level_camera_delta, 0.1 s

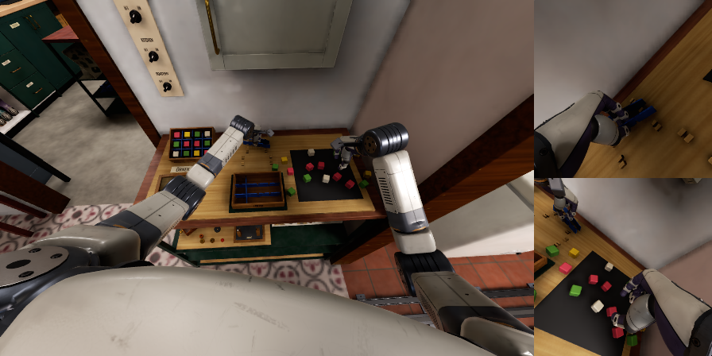R 258 489 424, 0 100 0, -4 0 100, 21, tips 15 21 124, 16 72 125, 6 44 75, -10 40 66, -21 39 59. L -52 612 644, 2 100 8, -20 8 -98, 0, tips 15 -40 124, 23 -54 126, 6 -54 125, -10 -40 62, -21 -39 56. Base. Camera 643, 0 81 58, 100 0 0

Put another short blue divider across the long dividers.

R500500500500500500499t500500500i500500500m500500500r500500500l500500500 L500493500t501491497i499505498m500504499r500500497l501501499 B500500500
